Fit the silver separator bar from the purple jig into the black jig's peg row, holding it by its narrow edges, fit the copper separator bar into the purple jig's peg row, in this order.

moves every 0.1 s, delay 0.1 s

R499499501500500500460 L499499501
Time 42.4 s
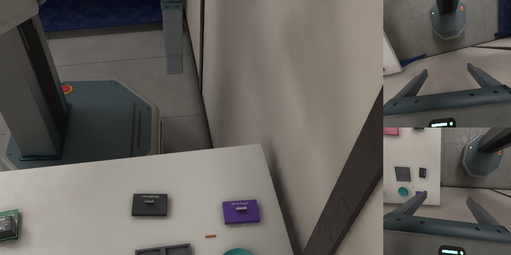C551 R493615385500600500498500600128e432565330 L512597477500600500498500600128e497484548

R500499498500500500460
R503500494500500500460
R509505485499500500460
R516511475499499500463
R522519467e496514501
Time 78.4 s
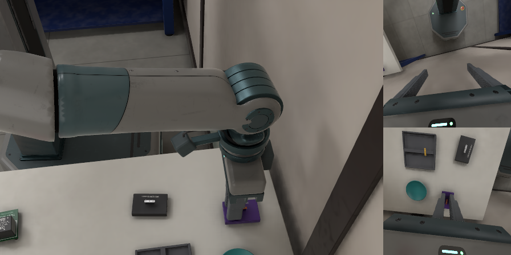C551 R517669340500600496493504600014e435580332 L512597477500600500498500600128e497484548

R499488501
R499484501500500500526
R499477501
R499471501
R499466501
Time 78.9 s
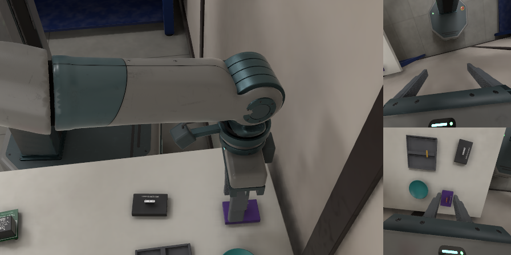C551 R517661340500600496493504600040e435575331 L512597477500600500498500600128e497484548

R499464501
R499467501
R499474501
R499483501
hold
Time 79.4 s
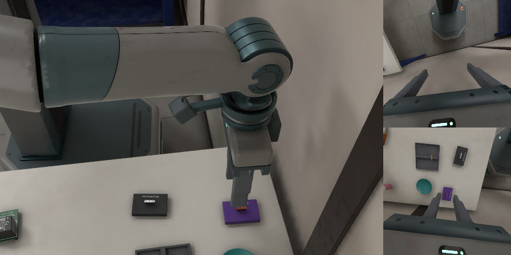C551 R517651340500600496493504600040e434568330 L512597477500600500498500600128e497484548

hold
hold
hold
hold
hold
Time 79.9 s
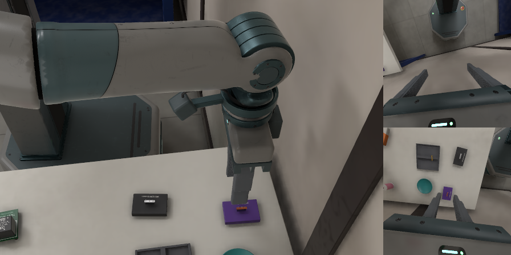C551 R517650340500600497493503600040e434568330 L512597477500600500498500600128e497484548

hold
hold
hold
hold
hold
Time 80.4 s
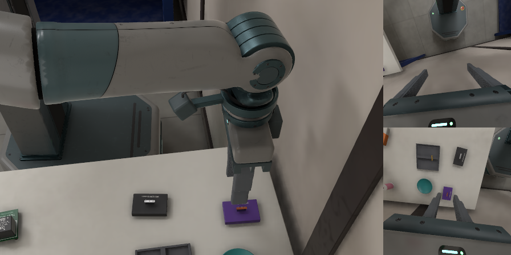C551 R517651340500600497493503600040e434568330 L512597477500600500498500600128e497484548

done
